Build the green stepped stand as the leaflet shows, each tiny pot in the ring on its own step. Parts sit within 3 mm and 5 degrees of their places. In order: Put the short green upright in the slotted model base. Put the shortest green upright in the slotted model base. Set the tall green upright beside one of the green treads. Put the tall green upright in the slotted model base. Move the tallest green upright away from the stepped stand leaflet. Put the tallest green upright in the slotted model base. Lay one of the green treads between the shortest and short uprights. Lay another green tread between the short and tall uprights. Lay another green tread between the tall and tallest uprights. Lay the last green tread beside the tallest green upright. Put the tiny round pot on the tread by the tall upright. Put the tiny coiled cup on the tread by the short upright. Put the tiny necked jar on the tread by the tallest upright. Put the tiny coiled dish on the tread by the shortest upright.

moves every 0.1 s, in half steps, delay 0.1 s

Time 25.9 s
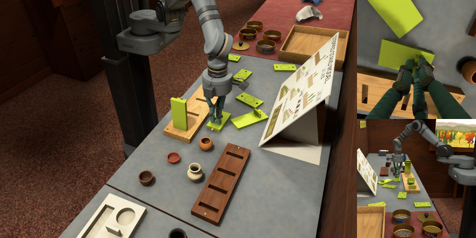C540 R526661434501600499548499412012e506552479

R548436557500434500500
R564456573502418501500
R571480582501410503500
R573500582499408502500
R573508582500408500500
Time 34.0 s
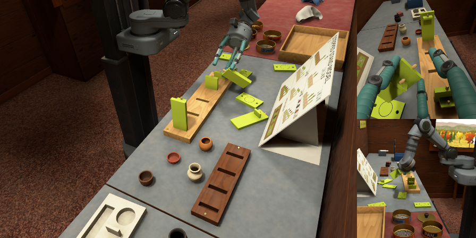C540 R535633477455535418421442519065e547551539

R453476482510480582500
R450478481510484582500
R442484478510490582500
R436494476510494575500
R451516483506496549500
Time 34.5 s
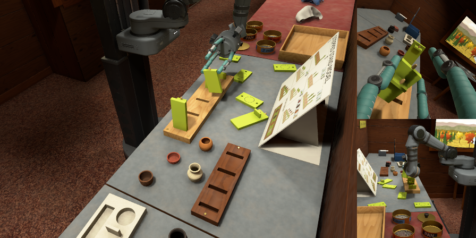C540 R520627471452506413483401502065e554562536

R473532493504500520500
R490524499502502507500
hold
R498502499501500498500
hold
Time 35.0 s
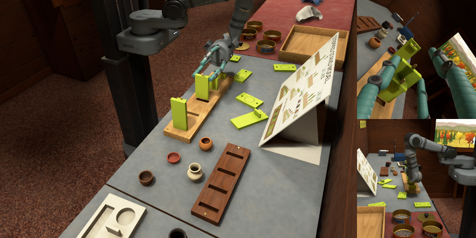C540 R515632469452500412500400500065e558574532

hold
R502500501
hold
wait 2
R501508503
R501516504498500499500
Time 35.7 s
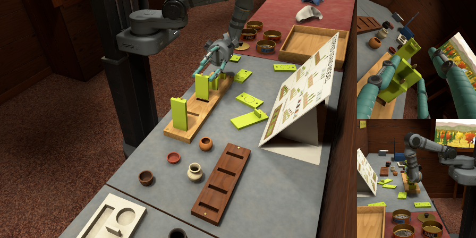C540 R515632469452500412499400500065e558573533

R501520503
R500520500
R500524500
R500526500
R500518500
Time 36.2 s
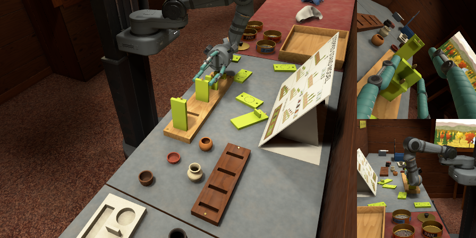C540 R515638470452499412499400501065e560580533

hold
hold
R500500500
hold
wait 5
R500500500500500500513
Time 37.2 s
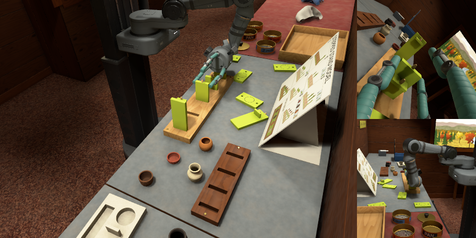C540 R515640470452500412499400501065e560582533

hold
hold
hold
hold
hold
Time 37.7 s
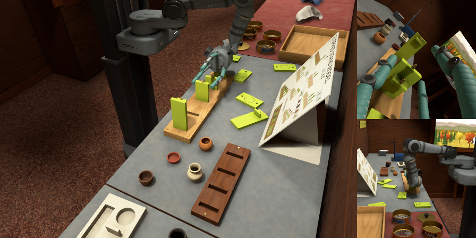C540 R515640470452500412499400501078e560582533

R500486500
R500460500501500498500
R504438495501500485500
R512430485500502458500
R519440475499506434500
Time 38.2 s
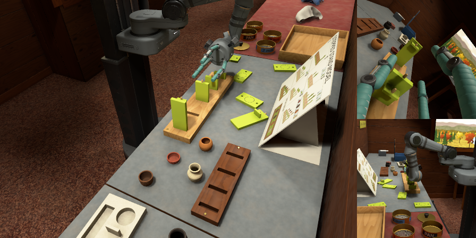C540 R516630469452505412490400500078e557572533

R524462466501512424500
R530484462500516420500
R535500459500522420500
R537510460501526422500
R535514459503532425500
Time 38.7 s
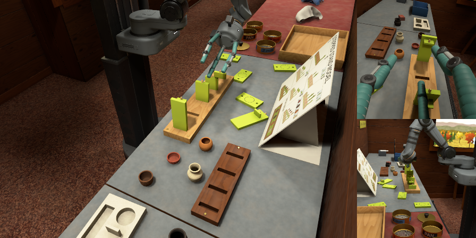C540 R524624459456541420427432506078e535541526

R535518461506536426503
R536522462508540429500
R534524463509544431500
R533526465510548436500
R533528465513554439500
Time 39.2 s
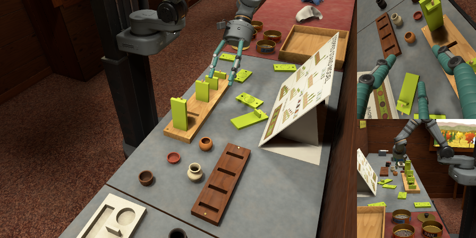C540 R534629449467572439408490538081e522535516

R533532467516556442500
R530534468519560445500
R527536471521562450500
R528540474522564455500
R525546477525568458500
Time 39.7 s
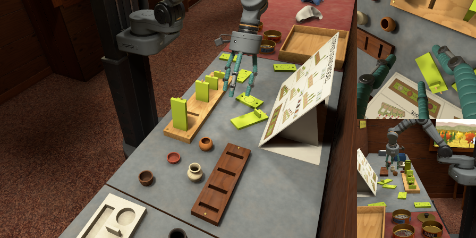C540 R542638440482593468447519583081e518539501

R523552483528570463500
R520560484530568468500
R516564491527558476500
R508562496520536486500
R503548503509514493500
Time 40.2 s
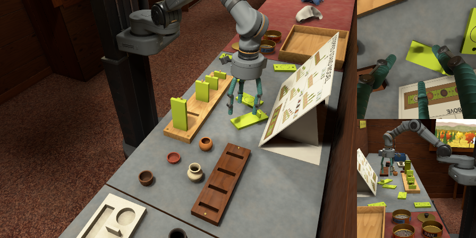C540 R548652435499600497508503600081e516552481

R501526504
hold
hold
hold
R500522500502500501500
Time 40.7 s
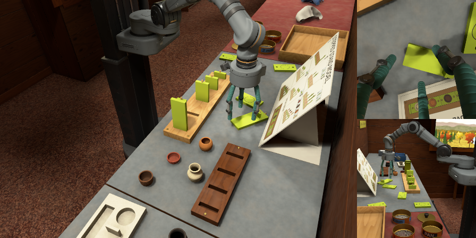C540 R548657436501600499511501599081e516556478

R499544502502500501496
R500550500
R501540503500500500480
R499522502
hold
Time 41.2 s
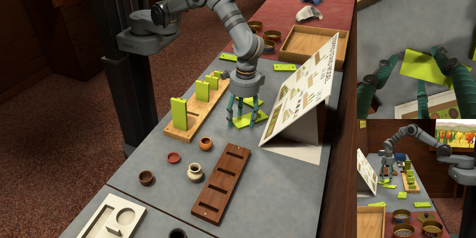C540 R548667436500600500511500599070e518561476

hold
hold
R500502500500500500492
R500498500
R501478498500496500500
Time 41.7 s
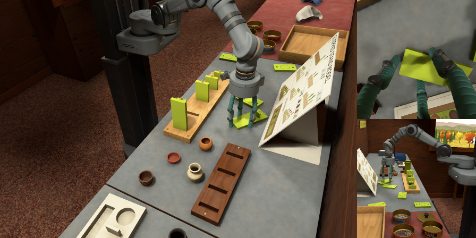C540 R548667436501600500511500599065e518561476

R499452497500486500504
R490426492500466500500
R478418484500446500500
R458450469502436501500
R445498458502434501500
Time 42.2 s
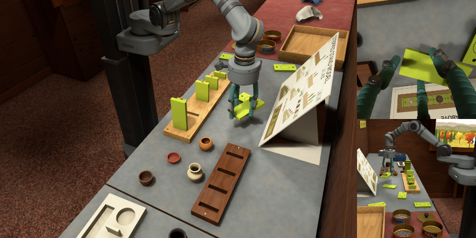C540 R545651433501600499480501598065e514554477

R455550465500436500500
R477576481500444500500
R493572496500464500500
R499550497498484499500
R498524499
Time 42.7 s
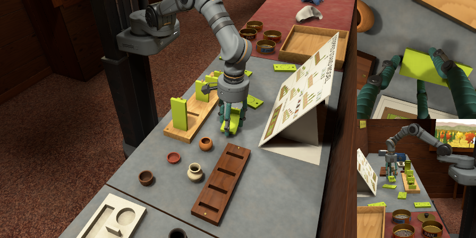C540 R537665427500600501438500579065e509560469

hold
hold
hold
R500502500500500500513
hold
hold
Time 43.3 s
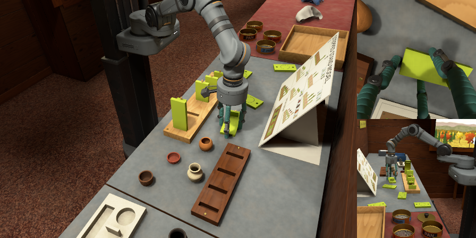C540 R537667427501600500438500578066e509561469

hold
R502494501
R503474503500504500500
R505456510500512500500
R513454536502538501500
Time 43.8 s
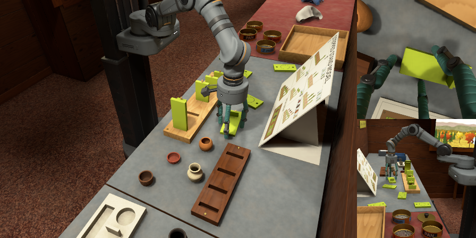C540 R537665427501600500439501579078e509560469

R523462561502568501503
R530472574500582500500
R531478576500586500500e529464563
R529482576502588501500
R530490574502582501500
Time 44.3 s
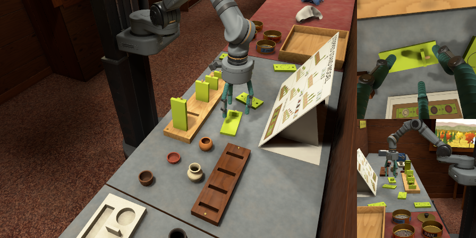C540 R543655442501600499494501600081e513549482

R520508553501554503500
R510522531501526503500
R504520512502510501500
hold
hold
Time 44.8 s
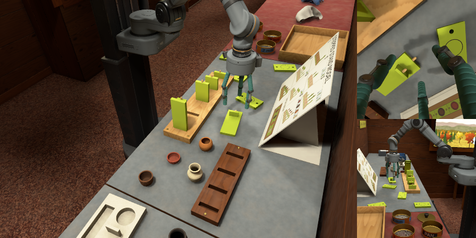C540 R547657455500600500537500593081e518547491

hold
R500520500
R500540500500500500496
R500546500
R501536498500500500478
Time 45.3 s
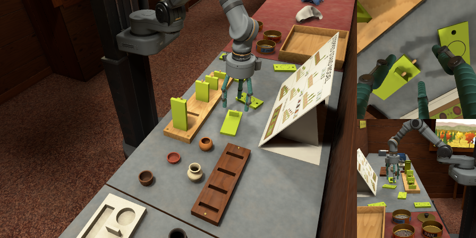C540 R547662455500600500537499593080e519549489

R498522499
R498508499
R500502500
hold
hold
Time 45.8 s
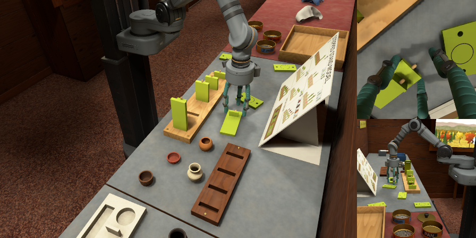C540 R547667455500600500537500593065e520552487

R500502500500500500504
hold
R500498500500498500500
R498472499496492501500
R496446499490480505500
R488436498482456515500
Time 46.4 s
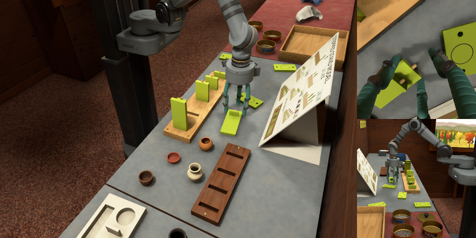C540 R547665454500600499534501594065e520550488

R482442496474436525500
R480450495472426533500
R479452495474426538500
R473454493477428543500
R469458491477430547500
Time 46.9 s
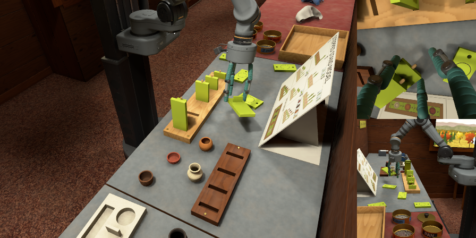C540 R542650454486596474476522595065e520540503

R468460493481432550500
R466462495483434555500
R464462494485438561500
R462464493487442563500
R461466495490446566500
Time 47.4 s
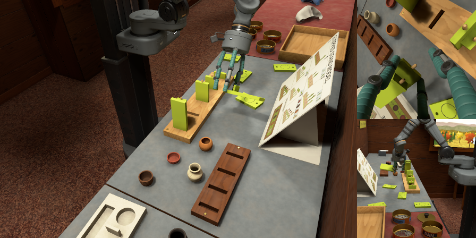C540 R533639452470578445418508556065e523537514

R460466495492448571500
R460466495494454574500
R460468495493460576500
R459470496496464579500
R459470496498468580500
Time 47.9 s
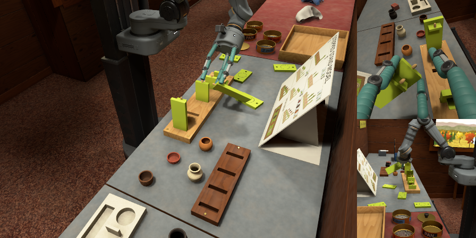C540 R522630450458549424414452516065e530540518

R459468496499474582500
R457470496499480582500
R453472496499486582500
R448480497500492580500
R456504498499496557500
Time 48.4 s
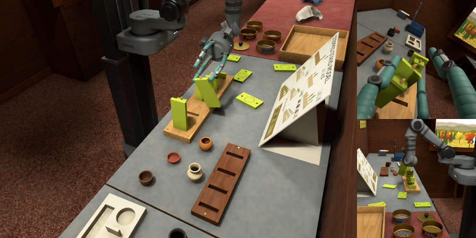C540 R511622449453514413471404501065e541553515

R471528498500500530500
R485524501501502511500
hold
hold
R500500500500500500500
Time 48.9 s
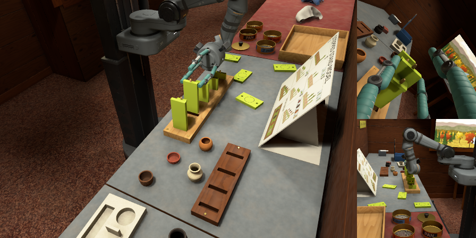C540 R504625449452500412499400501065e548567509

hold
hold
hold
hold
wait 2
R500508500
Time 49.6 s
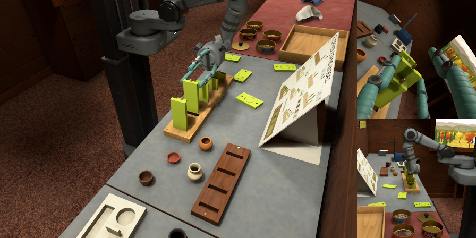C540 R504625449452500412499400501065e548567509

R501516503
R501520503
R502520501
R500524500
R500526500
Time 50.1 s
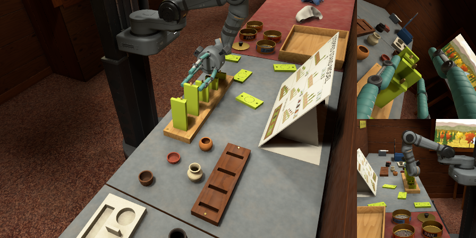C540 R504629449452500412499400501065e549571509

R500516500
hold
hold
hold
R500500500
hold
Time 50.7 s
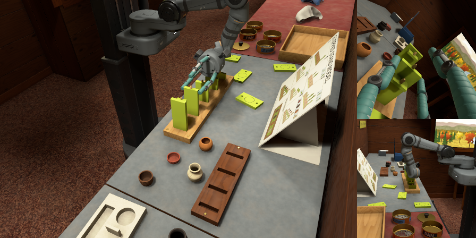C540 R504632449452500412499400501065e550575508

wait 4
R500500500500500500513
hold
hold
hold
R500496500
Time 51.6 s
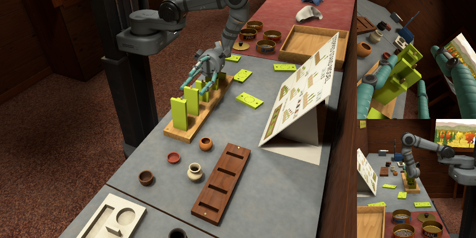C540 R504632449452500412499400501078e550575508

R500470500
R507446504501500498500
R536446525501500485500
R570464548500500468505
R592492564499504447500
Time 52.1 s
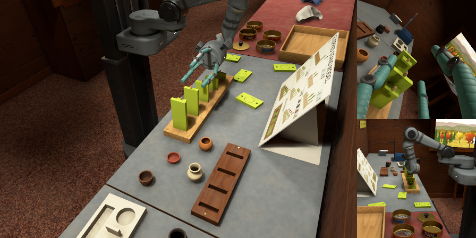C540 R507623451453503412495400500078e548563513

R596518565499510428505
R593530562500516420500
R593530562503520418500
R595530562503526418500
R595530562505532419505
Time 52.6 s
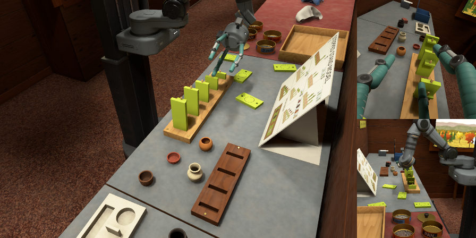C540 R532627468455534417436423504085e543547534

R593532562506536422500
R593530562507540424503
R592530564510546429500e500500517
R594530564513552432500e506506513
R594530564514556435503
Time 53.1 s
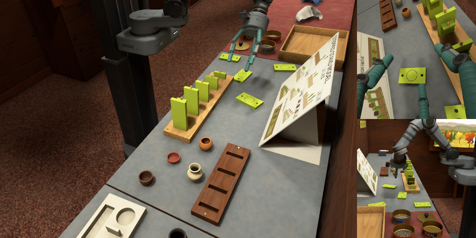C540 R558634486465567435407482532091e542544541

R595530562515558438505
R593530562518562443500
R594530564520566448500
R594530564523568453500
R594530564526570456500
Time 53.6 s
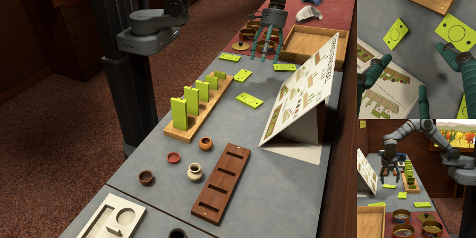C540 R584642504480591463440519578096e546549541

R594528564528572461500
R597530563531570466500
R593542562527560476500
R585552555522546484500
R557558539514526490500
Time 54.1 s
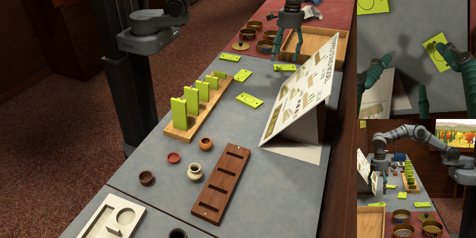C540 R609649523497600494503506600096e555564538

R526556515
R508534503
hold
hold
R499502497500502500500
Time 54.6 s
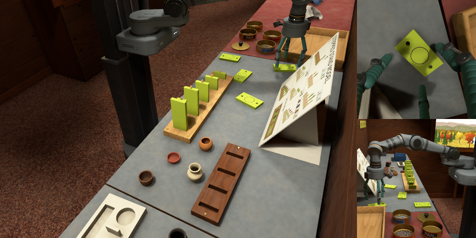C540 R617659528501600500515500599096e560575538

hold
hold
hold
hold
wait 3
R498518499
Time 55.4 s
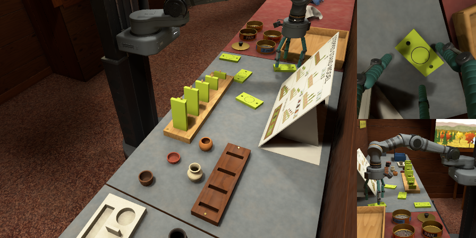C540 R617660528501600500516500599096e560575538

R497536501500498500496
R499540502
R502530501501500498476
R500516500
hold
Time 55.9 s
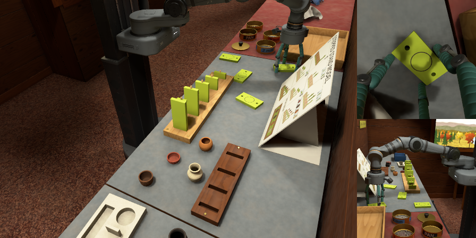C540 R617668528501600500515500599083e560578538

hold
hold
R500500500500500500492
R500496500
R496476499500498500500
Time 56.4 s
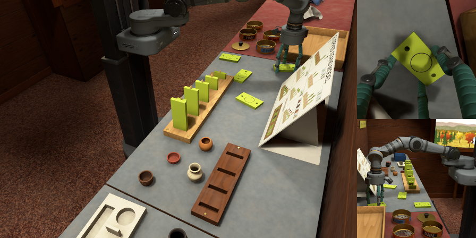C540 R617668528501600500515500599078e560578538

R485452495500494500500
R455442484500484500500e466420505
R421446477499472502500e451398502
R402458471499460502500e437398493
R393468465499452502500
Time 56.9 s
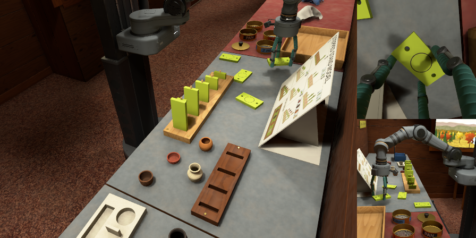C540 R605655524502600500499500600078e553561538

R390476464499450504500
R390478464499450504500
R392478465499450504500
R392476465501448504500
R390476462501448504500
